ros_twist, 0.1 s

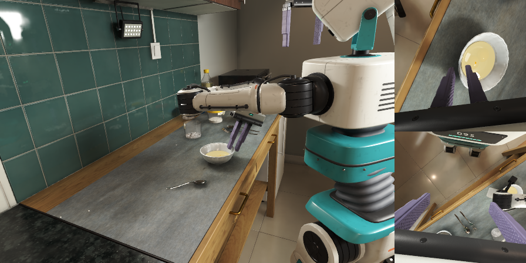R 304 8 437, 0 0 -100, 0 100 0, 128. L 349 270 51, 8 41 -91, 11 90 41, 23. Camera -477 681 456, 90 -28 -34, -32 -94 -6

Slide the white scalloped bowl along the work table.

right_twist: {linear: {x: 0.000, y: 0.000, z: 0.000}, angular: {x: 0.00, y: 0.00, z: 0.00}}
right_gripper: {position: 0.128}
left_twist: {linear: {x: 0.000, y: 0.000, z: 0.000}, angular: {x: 0.00, y: 0.00, z: 0.00}}
left_gripper: {position: 0.036}
